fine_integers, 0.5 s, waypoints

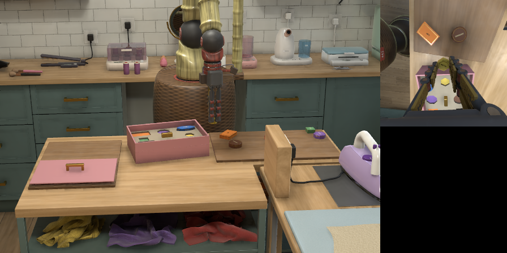R 469 67 121, -1 1 -100, 96 26 0, 29. Camera 2557 -10 829, -94 0 -34, 0 100 -1
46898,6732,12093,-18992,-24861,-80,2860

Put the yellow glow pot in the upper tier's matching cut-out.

49432,-1873,11697,-19131,-24817,44,2287
